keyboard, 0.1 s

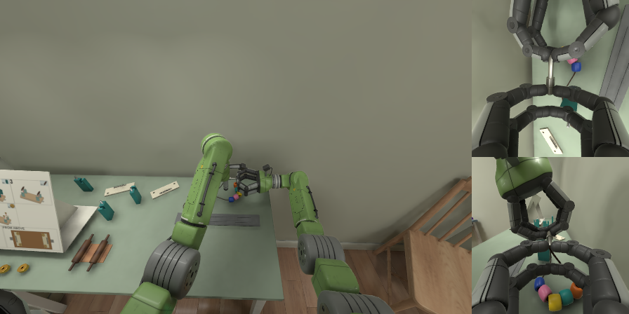R -1 562 491, -100 3 2, 2 0 100, 1, tips 20 -9 131, 18 8 131, -18 5 129, -18 -5 129. L -56 550 493, 0 93 37, 0 37 -93, 4, tips 18 9 129, 18 -11 130, -18 -5 131, -18 5 131. Base. Camera 663, 0 65 76, 100 0 0

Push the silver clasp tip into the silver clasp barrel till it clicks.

R> x1 L> a1 x4
